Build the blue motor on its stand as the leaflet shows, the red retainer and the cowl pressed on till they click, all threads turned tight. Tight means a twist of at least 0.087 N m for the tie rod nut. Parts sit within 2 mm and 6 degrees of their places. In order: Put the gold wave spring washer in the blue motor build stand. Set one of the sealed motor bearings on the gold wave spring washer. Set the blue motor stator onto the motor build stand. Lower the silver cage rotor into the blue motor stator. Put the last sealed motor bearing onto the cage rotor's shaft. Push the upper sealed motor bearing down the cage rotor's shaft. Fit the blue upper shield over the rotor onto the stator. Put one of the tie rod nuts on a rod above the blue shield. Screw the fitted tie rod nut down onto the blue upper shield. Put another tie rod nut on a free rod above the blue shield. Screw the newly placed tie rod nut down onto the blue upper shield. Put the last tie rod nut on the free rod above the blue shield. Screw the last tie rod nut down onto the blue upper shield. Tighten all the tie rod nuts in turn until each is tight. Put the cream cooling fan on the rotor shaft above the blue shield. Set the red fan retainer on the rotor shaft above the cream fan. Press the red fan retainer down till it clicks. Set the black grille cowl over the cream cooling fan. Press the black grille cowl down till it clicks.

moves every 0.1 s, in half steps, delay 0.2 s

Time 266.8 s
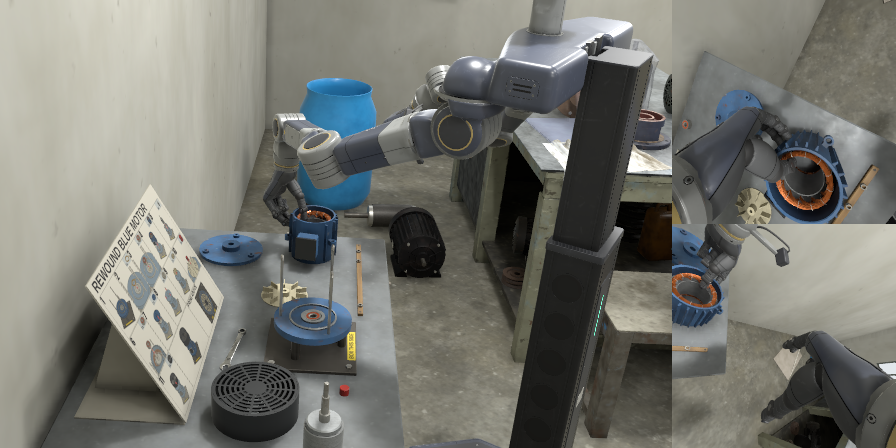C525 R549665705513597520419499558096t515488623i524603625m506606625r490540566l478539560e612652729 L488704685549583474574445461024t516474624i524432626m506437625r490460564l479461559e504636612

Lt503468487i497521493l500499498
L504500498t503467487i497522493m499516492r500499498l500499498
Lt503465486
hold
Lt504464485i497523492m499517492r500499499l500499499
Lt504463484i497524491m499518491
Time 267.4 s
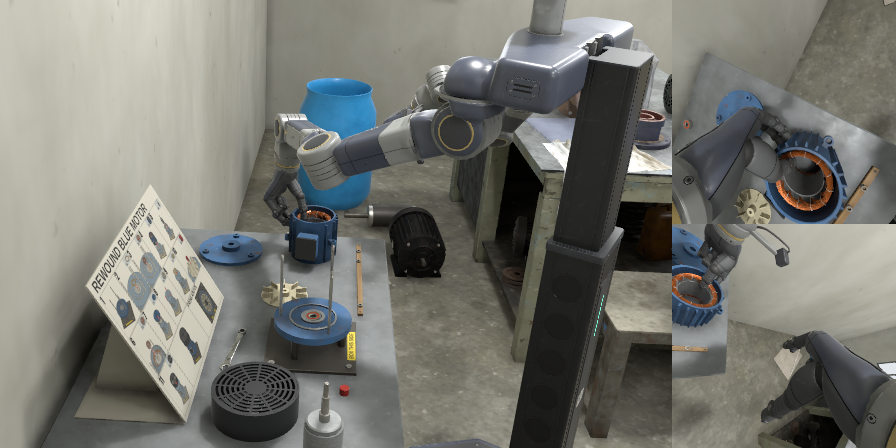C525 R549665705513597520419499558096t515488623i524603625m506606625r490540566l478539560e612652729 L488704685548584475575446461023t515473624i524432626m506437625r490460560l478460554e504637611

hold
Lt504461483i497525491m499519491r500499499
Lt504460482l501500499
Lt504459481i496526490r500499499
hold
Lt505458480i496527490m499520490r500500499
Re500474519 Lt506457479i499519492m499522489
Re499448537 Lt506456478m499523489
Re499436541
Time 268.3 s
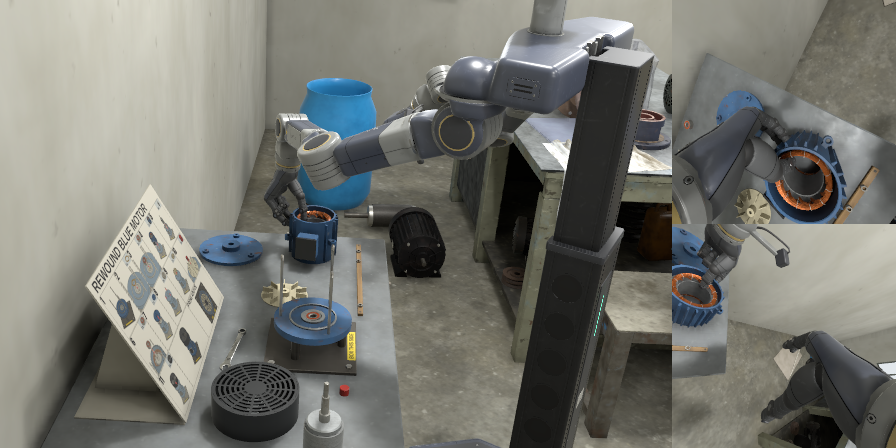C525 R549665705513597519419499558096t515488623i524603625m506606625r490540566l478539560e612652729 L488704685547585475575447460019t515472624i521439624m506437625r490458558l479459552e504637611

Re496432537 Lt506454476i500519492m499523488r499499499l500499499
Re496430535
Re495426532 Lt504453475m496525487
Re494424526 Lt503452474i497519492r500500499
Re492424521
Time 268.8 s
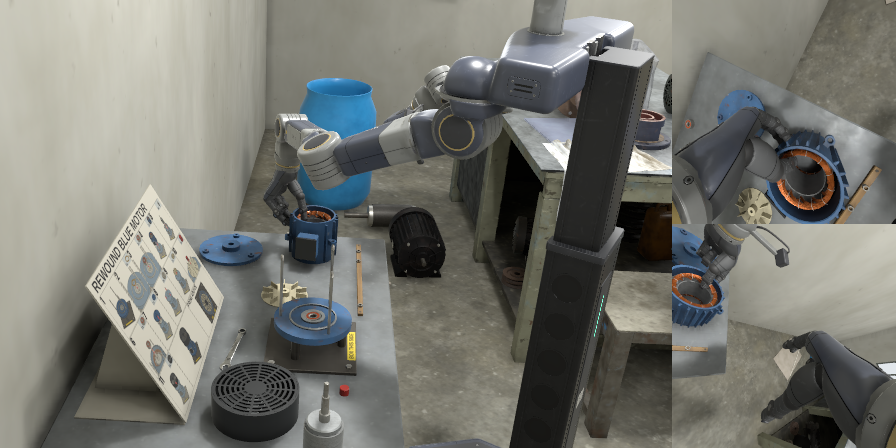C525 R549665705513597520419499558096t515488623i524603625m506606625r490540566l478539560e611635739 L488704685547585475575447461019t517473624i524440624m509437625r490457557l478458551e504637611

Re491420518
Re492442509
hold
hold
hold
